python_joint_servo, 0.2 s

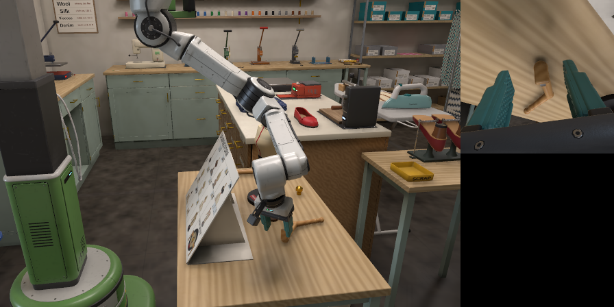R joints 10 57 100 73 -47 -90 -144, 648 -329 87, 23 29 -93, -78 62 0, 57. Torso joints 570. Base. Camera 388 -1193 654, 13 93 -35, 99 -14 -1
arm.servo_j([0.176, 1.000, 1.741, 1.267, -0.818, -1.577, -2.509])
arm.gripper.move(0.057)
torso.move(0.570)
base.move(0.000, 0.000, 0.000)

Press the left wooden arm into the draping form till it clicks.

arm.servo_j([0.175, 1.000, 1.742, 1.269, -0.818, -1.576, -2.506])
